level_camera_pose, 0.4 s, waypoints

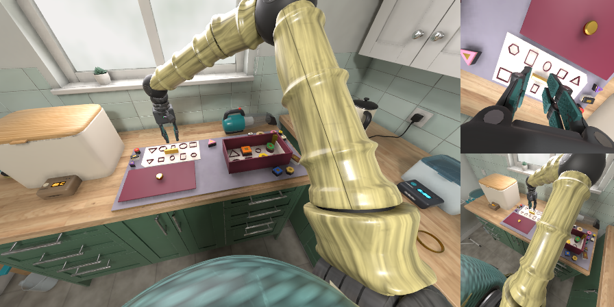R -281 439 607, 1 100 0, -93 1 -38, 32. Base. Head -20 42. Camera 581, 0 67 74, 100 0 0
R430610402501600500407501462032 B500500500 E500500

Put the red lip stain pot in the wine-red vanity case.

R393612405500600500410500456032
